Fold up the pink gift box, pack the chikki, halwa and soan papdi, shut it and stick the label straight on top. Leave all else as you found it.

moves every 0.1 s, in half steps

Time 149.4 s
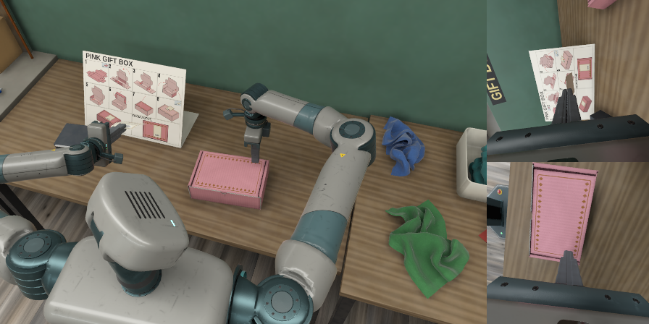C552 R501769463499600494521507598000e559684406 L395743482517545588491589456000e305697395

L649490469e609522630
L646504461498502502500
L645516455
L643524451498502502500
L641526449e648550600
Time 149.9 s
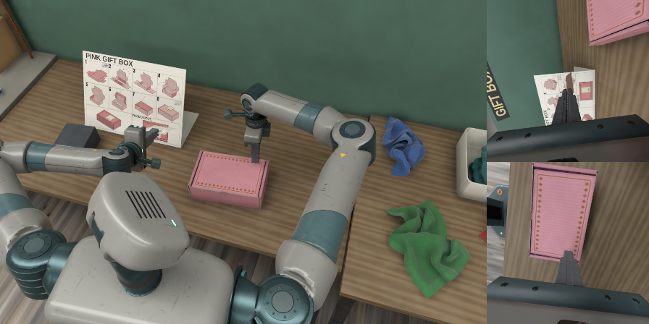C552 R501769463499600494521507598000e559684406 L422744475517547587490588454000e327704418

L641528447498500500500e655552590
L641530447498500500500e661550581
L641528447498500500500
L641528447498500502500
L641528447
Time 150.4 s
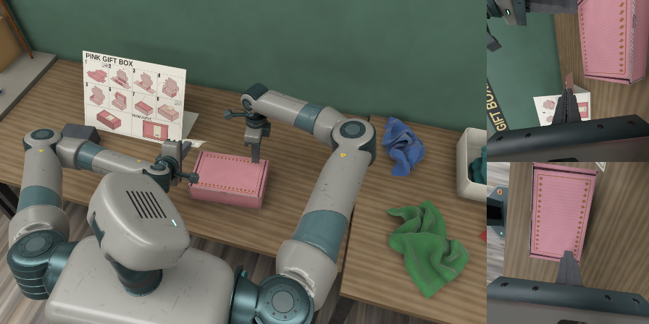C552 R501769463499600494521507598000e559684406 L449750465517548586490588453000e357714433

L641530447498500502500e670548531
L641528447498500500500e665546519
L633528448e654538510
L598520461498502500500
L558510475
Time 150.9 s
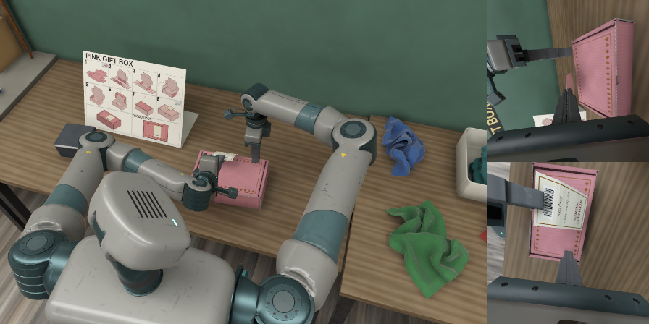C552 R501769463499600494521507598000e559684406 L475756455517549585490587452000e389722436

hold
hold
hold
hold
L498512500
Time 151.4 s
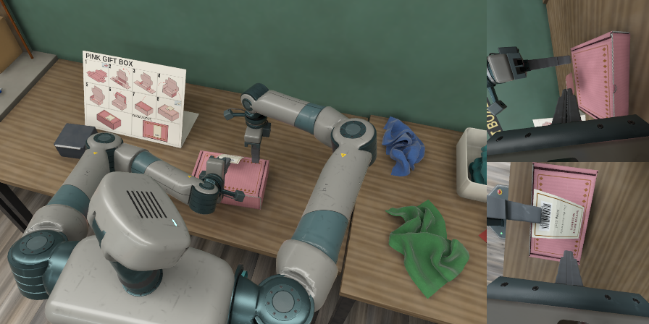C552 R501769463499600494521507598000e559684406 L478756454517550585489587451000e392723436

L496526500
L494536497
L494538495
L495538488
L496538480
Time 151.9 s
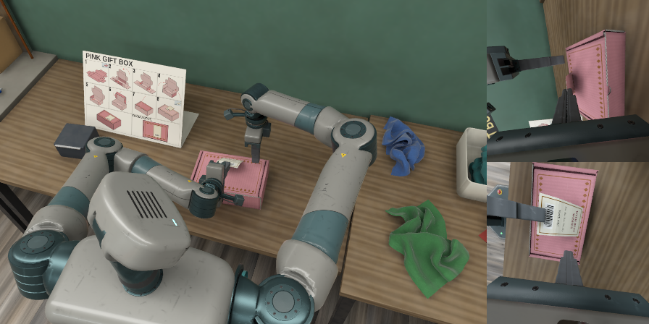C552 R501769463499600494521507598000e559684406 L477762454517550585489587451000e391726435

L494538475
L494538475
L496540478
L496540480
L497538484e501520490
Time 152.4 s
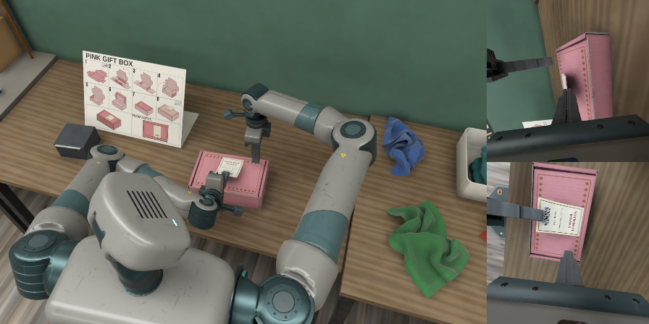C552 R501769463499600494521507598000e559684406 L477770450517550585489587451000e391732432

L497536488
L499524492
hold
L498504496
hold
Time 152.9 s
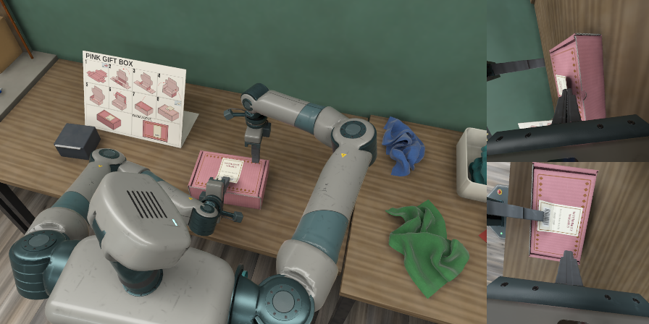C552 R501769463499600494521507598000e559684406 L476775448517550585489587451000e391735431

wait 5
L498498500
hold
hold
R461506507
R425516513
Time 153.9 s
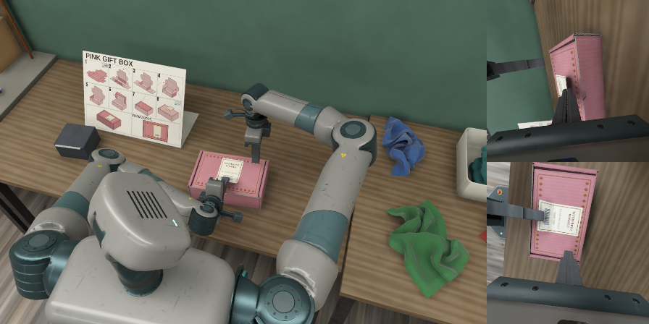C552 R501769464499600494521507598000e558684406 L476775448518550585489587451000e390735431

R394528519
R388534518e400528537
R408534514
R437530510 L498498498500498500514
R465526505 L500494498
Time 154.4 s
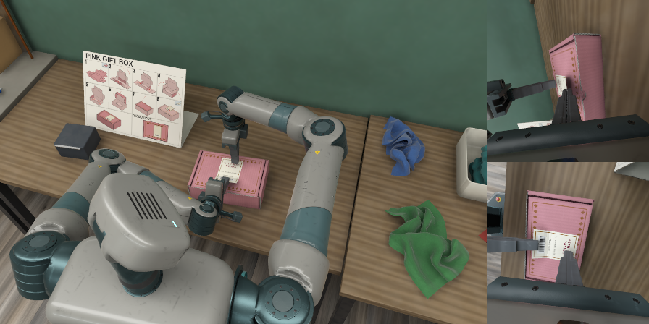C552 R483775467499600493521507598000e542689413 L476775449517550585489587451004e391735431

R484524501
L500492498
L500492496
L496486478494500499500e500490500
L492484457488500501500
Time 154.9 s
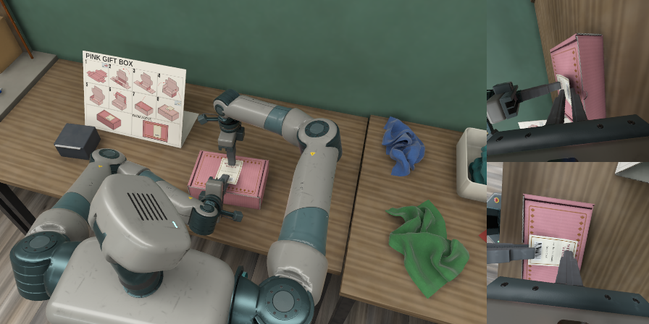C552 R481778468499600494521506598000e540690413 L476774448517551585490586451014e391735431

R500504498 L488490433480500502500
L485506420473500506500
L487534426471500505500
L489558445469500507500
R499504492498500502500 L494568473473500506500
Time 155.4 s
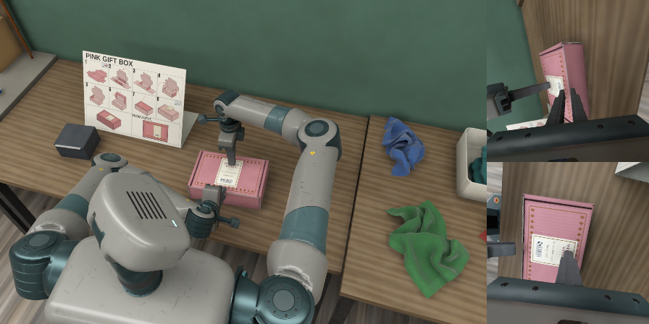C552 R481778468499600494521506598000e540690414 L474777435515564575487577438014e392738429

R497504486494500501500 L498564498480500504500
R495504471490500503500 L499544508
R492504457486500503500
R489504443482498504500 L500512504
R488504435478498504500
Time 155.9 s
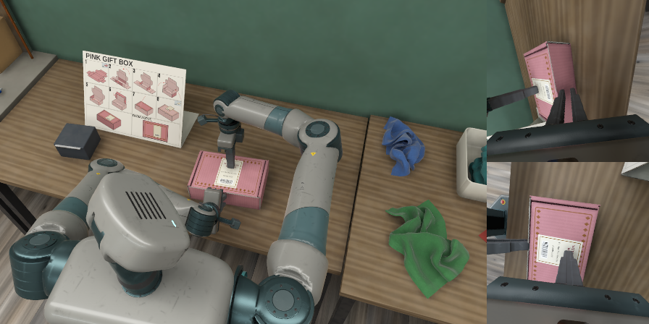C552 R480778464497599489521512597000e540691413 L473785435514570570486571431014e389741427

R486504430476500504500
R486504428474500504500
R486504428473500506500
R488504429473500506500
R488504433475500506500e496520502
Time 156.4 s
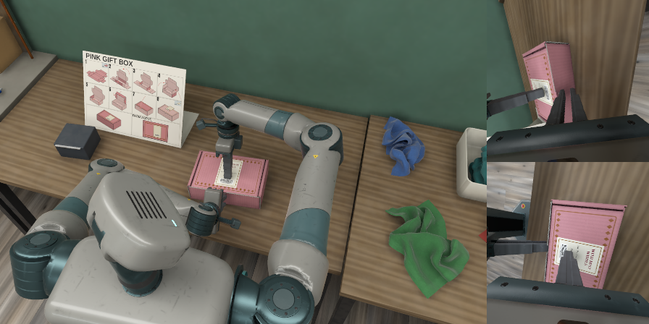C552 R477778452494596474520526594000e542694413 L473785435514571569486571431014e389741427

R489504441478498504500
R492504453482500502500
R493504463486500503500
hold
R498504482 L500498500500500500500
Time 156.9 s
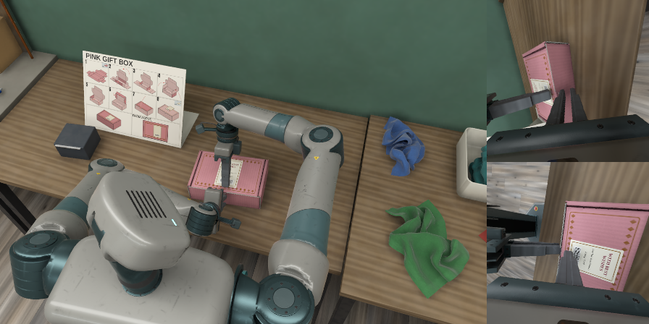C552 R476778444492593464519536591000e542695412 L473785435514571569486571431014e389741427

hold
hold
hold
hold
R507466491 L471482485492500501500e477484508
R517430487 L440466475482500504500
